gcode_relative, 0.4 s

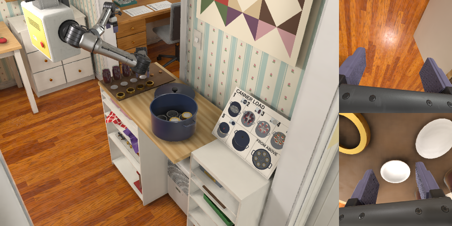R 494 -180 883, 0 0 -100, -75 66 0, 65. L 595 338 1024, 0 0 -100, 0 -100 0, 94. Base. Camera -654 -1792 2083, 52 60 -62, 76 -66 0

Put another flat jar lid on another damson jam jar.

T1 G91 G1 X-0.4 Y-0.1 Z-8.6 A0.0 B0.0 C0.5 S45.8
